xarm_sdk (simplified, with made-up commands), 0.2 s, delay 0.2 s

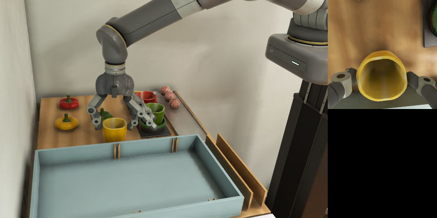R 684 -32 78, 0 0 -100, -98 20 0, 73, tips 0 -50 176, 30 121 160, 0 46 178, -30 121 160. Camera 835 862 596, -29 -84 -45, -95 29 7
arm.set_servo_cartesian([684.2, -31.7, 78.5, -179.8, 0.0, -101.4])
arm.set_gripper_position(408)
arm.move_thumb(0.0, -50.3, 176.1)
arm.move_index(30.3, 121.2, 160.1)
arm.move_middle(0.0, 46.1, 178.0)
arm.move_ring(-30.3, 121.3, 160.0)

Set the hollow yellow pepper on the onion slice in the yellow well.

arm.set_servo_cartesian([662.8, -71.5, 140.1, -179.9, 0.0, -106.1])
arm.set_gripper_position(319)
arm.move_thumb(0.0, -45.9, 175.5)
arm.move_index(30.3, 112.9, 167.1)
arm.move_middle(0.0, 40.8, 177.1)
arm.move_ring(-30.3, 112.2, 166.8)
